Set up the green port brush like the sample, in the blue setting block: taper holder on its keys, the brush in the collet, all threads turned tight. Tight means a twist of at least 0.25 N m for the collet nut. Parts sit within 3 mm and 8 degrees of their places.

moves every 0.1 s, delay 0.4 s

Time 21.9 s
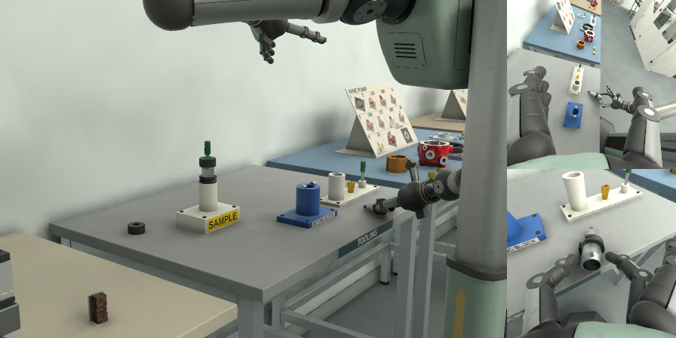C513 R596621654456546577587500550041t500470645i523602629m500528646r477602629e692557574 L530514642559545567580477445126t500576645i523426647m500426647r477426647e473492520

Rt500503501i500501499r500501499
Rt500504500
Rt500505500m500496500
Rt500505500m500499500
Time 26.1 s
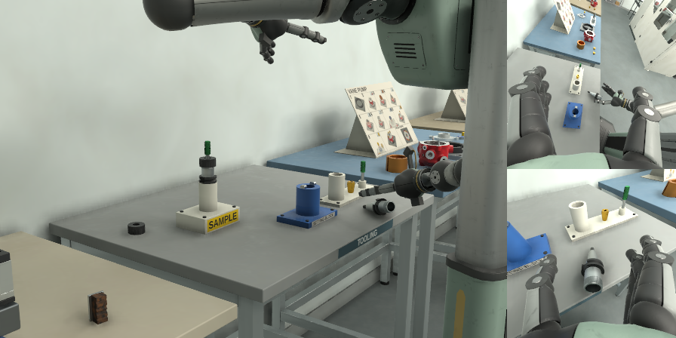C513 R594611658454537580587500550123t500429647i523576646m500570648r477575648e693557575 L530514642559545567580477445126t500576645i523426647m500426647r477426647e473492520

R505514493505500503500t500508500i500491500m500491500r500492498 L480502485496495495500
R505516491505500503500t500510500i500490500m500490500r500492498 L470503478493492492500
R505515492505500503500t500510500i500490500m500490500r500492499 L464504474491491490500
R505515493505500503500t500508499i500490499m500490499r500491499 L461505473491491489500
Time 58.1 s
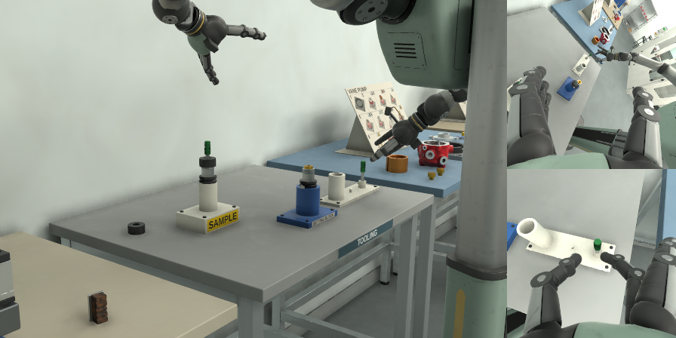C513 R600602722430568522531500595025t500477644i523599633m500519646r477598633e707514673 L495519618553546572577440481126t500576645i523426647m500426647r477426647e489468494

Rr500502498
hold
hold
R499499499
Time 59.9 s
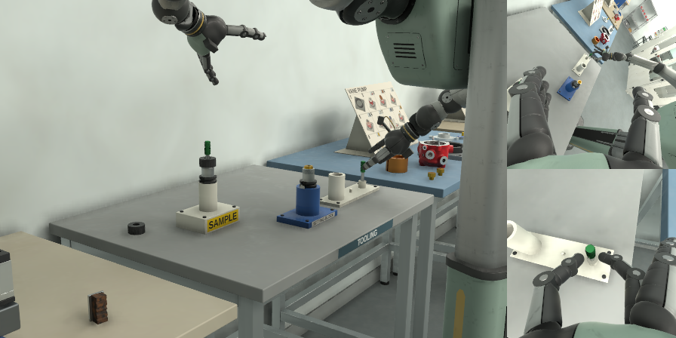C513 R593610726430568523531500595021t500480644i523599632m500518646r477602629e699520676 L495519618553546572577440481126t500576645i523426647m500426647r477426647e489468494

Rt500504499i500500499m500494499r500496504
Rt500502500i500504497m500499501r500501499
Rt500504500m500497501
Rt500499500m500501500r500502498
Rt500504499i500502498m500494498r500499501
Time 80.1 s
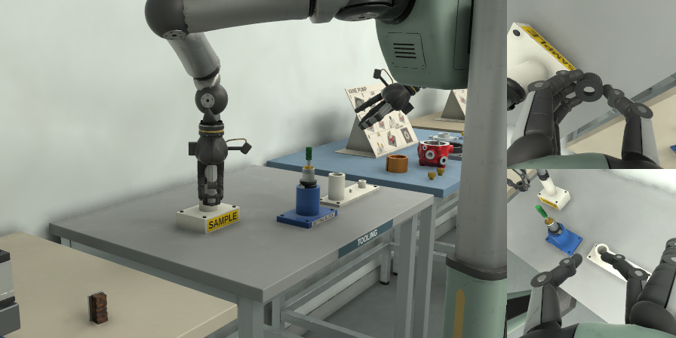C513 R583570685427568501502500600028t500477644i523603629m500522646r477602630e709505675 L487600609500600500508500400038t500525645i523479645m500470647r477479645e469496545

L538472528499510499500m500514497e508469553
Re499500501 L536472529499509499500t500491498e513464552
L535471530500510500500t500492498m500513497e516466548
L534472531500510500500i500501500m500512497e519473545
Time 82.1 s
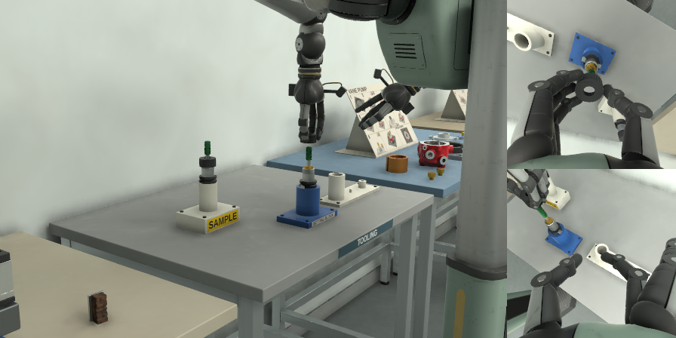C513 R583570685427568501502500600028t500477644i523603629m500522646r477602630e709504675 L541572652500600500469500405038t500525645i523479646m500470647r477480646e492472605

hold
hold
L501505497
L502510495
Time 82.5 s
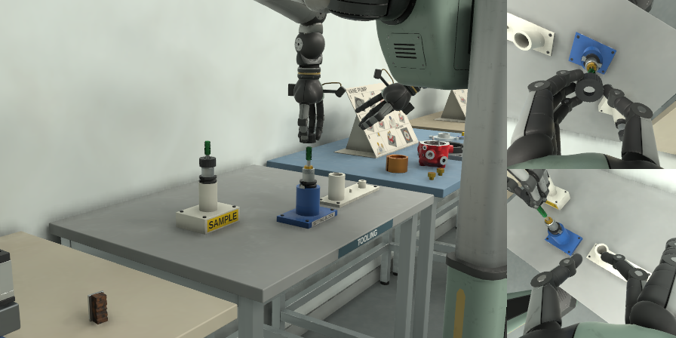C513 R583570685427568501502500600028t500477644i523603629m500522646r477602630e709504675 L540572652500600500469500405038t500525645i523479646m500470647r477480646e492472605

L502512495
L501511496
L500510497
L500508498
L500507499
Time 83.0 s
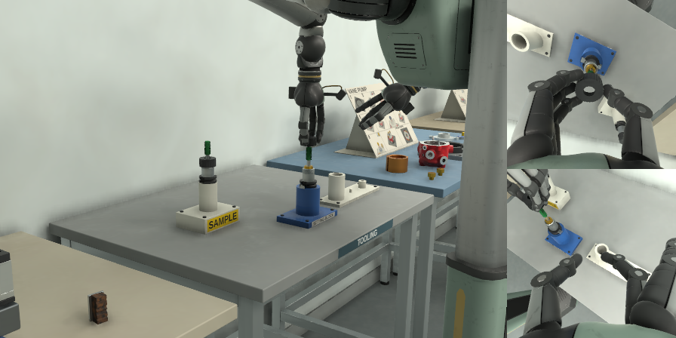C513 R583570685427568501502500600028t500477644i523603629m500522646r477602630e709504675 L541575651500600500469500405038t500525645i523479646m500470647r477480646e492475606

L499506499
hold
hold
L500499498t500493498
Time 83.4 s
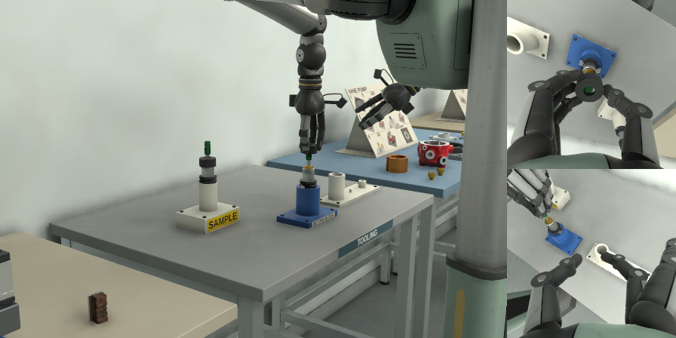C513 R583570685427568501502500600028t500477644i523603629m500522646r477602630e709504675 L541580651500600500469500405038t500525645i523479646m500470647r477480646e492477606

hold
L500500498
L500506499
L499513499
L499516499e502508503
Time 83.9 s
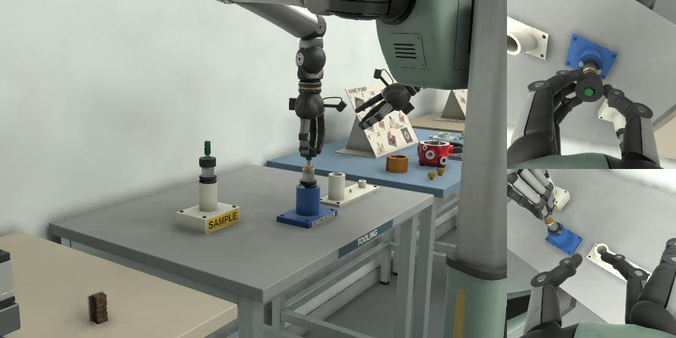C513 R583570685427568501502500600028t500477644i523603629m500522646r477602630e709504675 L541582651500600500469500405038t500525645i523479646m500470647r477480646e492478606

L500514498
L500511498
L500507498
L500503498
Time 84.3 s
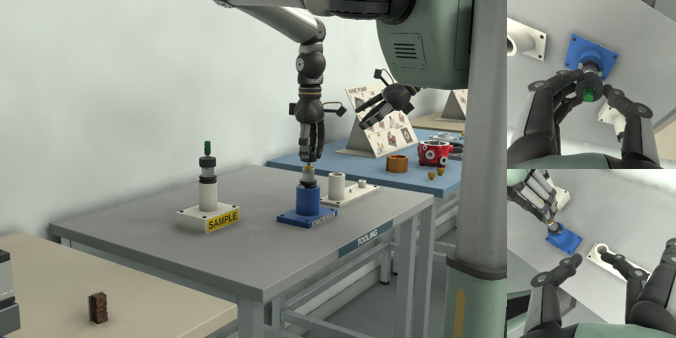C513 R583570685427568501502500600028t500477644i523603629m500522646r477602630e709505675 L541587651500600500469500405038t500525645i523479645m500470647r477480646e492481607

hold
hold
L499500499500523500500
L499500499500546500500e505491504
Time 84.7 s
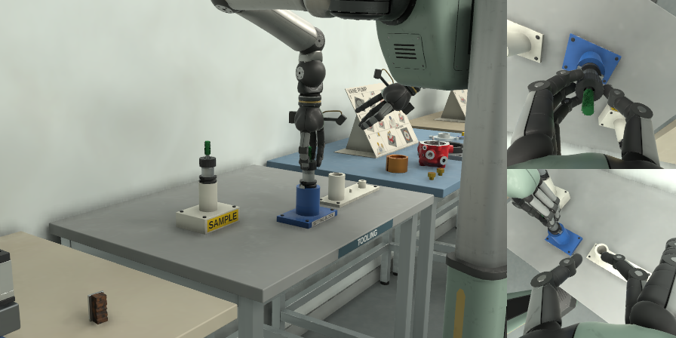C513 R583570685427568501502500600028t500477644i523603629m500522646r477602630e709505675 L541590651500600500469500405037t500525645i523479645m500470647r477480646e493483608

L499500499500553500500
L499500500500553500500e508487506
L499500500500554500500
L499500500500554501500
L500499500500554501500e510487507
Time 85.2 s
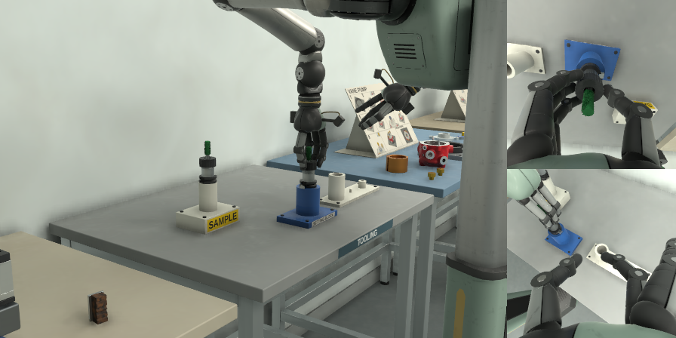C513 R583570685427568501502500600028t500477644i523603629m500522646r477602630e709504675 L541590651500600500431500427037t500525645i523479645m500470647r477481646e494480609

L500500500500554500500
L500500500500553500500e510487506
L500500500500554500500e508494505
L501500500500554500500
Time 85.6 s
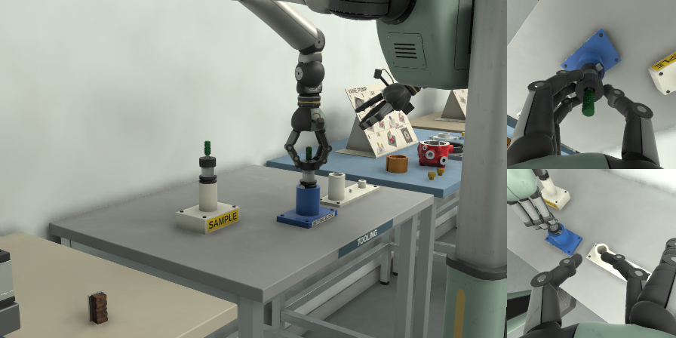C513 R583570685427568501502500600028t500477644i523603629m500522646r477602630e709504675 L541590652500600500400500501037t500525645i523479645m500470647r477481646e497474611

L501499499500553500500e501501501
L501500499500553500500e500504501
L501500499500553500500t500491498e502502502
L501499498500554500500m500512498e503500502
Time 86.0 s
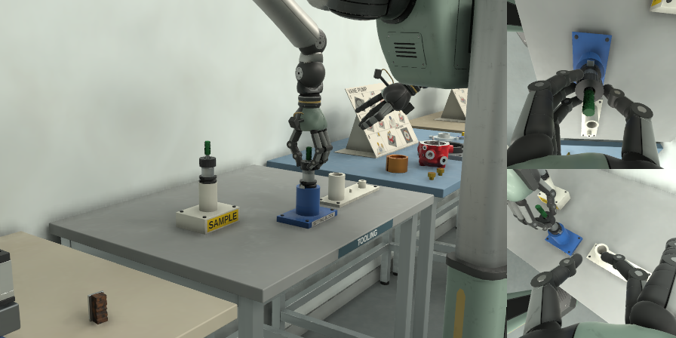C513 R583570685427568501502500600028t500477644i523603629m500522646r477602630e709504675 L541591652500600500433500574037t500525645i523479645m500470647r477480646e500470613

L501500498501554500500e501502501
L501500498501554500500e501501501
L501500497500553500500t500492498e501502501
L500500497500554501500e501501501
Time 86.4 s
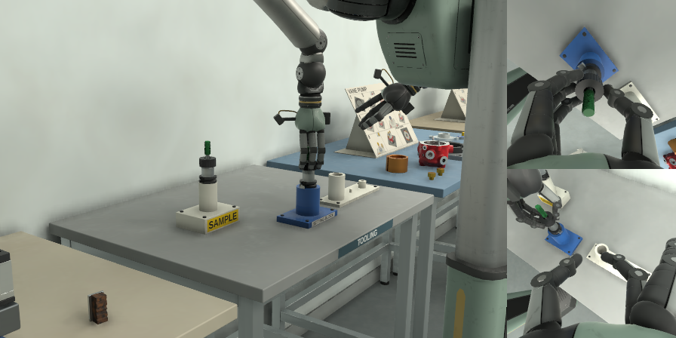C513 R583570685427568501502500600028t500477644i523603629m500522646r477602630e709504675 L542591652500600499507501600037t500525645i523479645m500470647r477480646e500470613

L500500497500554500500t500493498m500511498e501502501
L500500497500554500500e501502501
L499500497500554500500t500494498r500499500e498502499
L499500497500554500500e500500500
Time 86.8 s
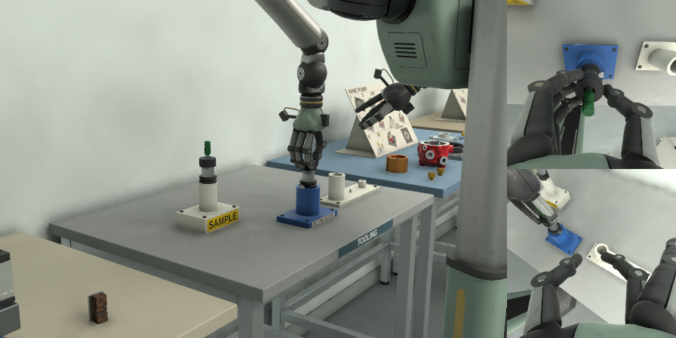C513 R583570685427568501502500600028t500477644i523603629m500522646r477602630e709504675 L543591652500600500578500563037t500525645i523479645m500470647r477480646e501470613

L499500497500554500500t500495499i500500501m500509498
L499500498500553500500t500498500i500500501m500503500r500501500
L499500498500551500500t500500501i500499500m500499500r500501500
L499500498500531500500t500501500r500499500
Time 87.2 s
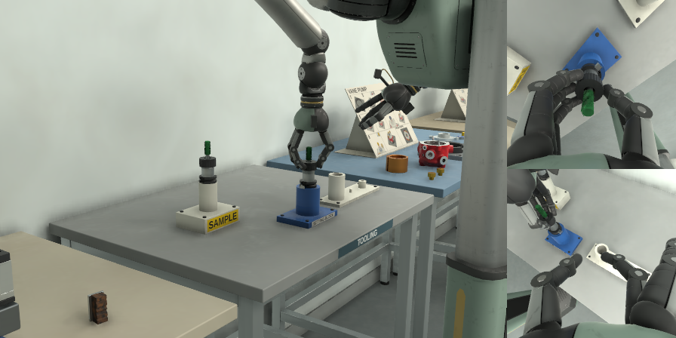C513 R583570685427568501502500600028t500477644i523603629m500522646r477602630e709504675 L543591651500600500600500496038t500525645i523479645m500470647r477480646e500470613

Li500499499m500499500
Lt500501499i500498500m500499500r500498500
L499499498500500500500t500503499i500496500m500497500r500497500
Lt500508499i500492500m500494499r500491500
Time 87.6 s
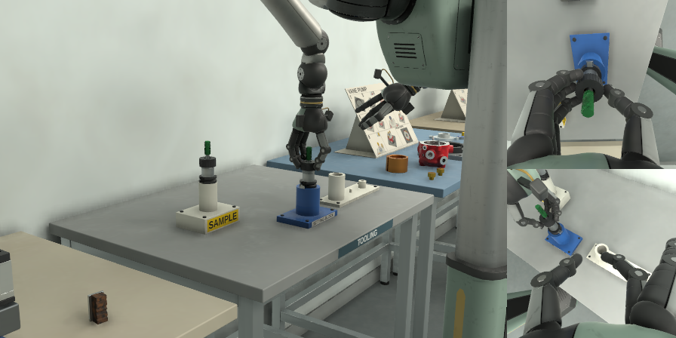C513 R583570685427568501502500600028t500477644i523603629m500522646r477602630e709504675 L542591651500600500562500422040t500527646i523479646m500469647r477480646e503466614

Lt500508500i500490501m500494500r500489501
Lt500506500m500497500
hold
L500500499500491500500t500501500m500502500
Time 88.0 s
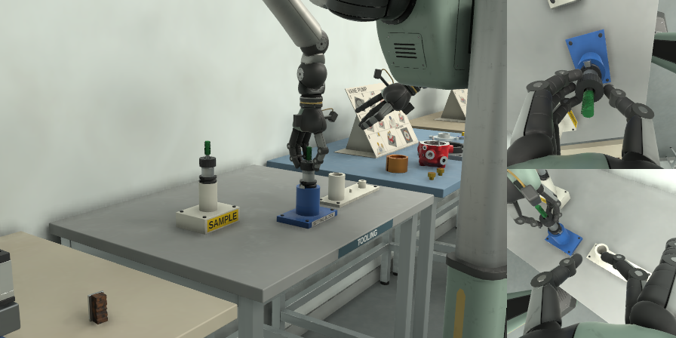C513 R583570685427568501502500600028t500477644i523603629m500522646r477602630e709504675 L542591651500600500560500420044t500529645i523476646m500467647r477478646e503465614

L500500500500470500500i500499500m500503500
L500499500501452500500i500499500m500503500r500499500
L500499500501446500500m500503500
L499500499500446500500
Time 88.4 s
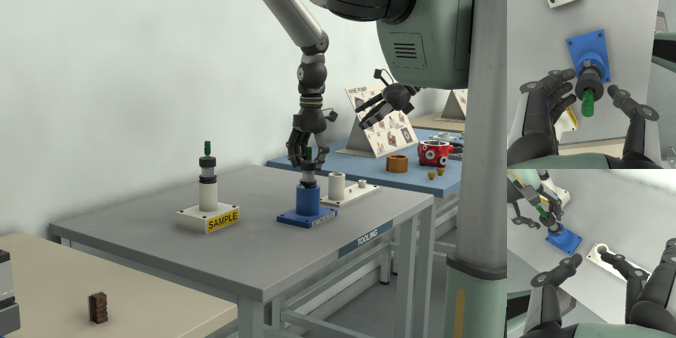C513 R583570685427568501502500600028t500477644i523603629m500522646r477602630e709504675 L542591651500600500561500421055t500535645i523468647m500463647r477468647e503466614

L499499500500445500500
L499499499501445500500e494512497
L499500499501446500500
L499499499501446500500
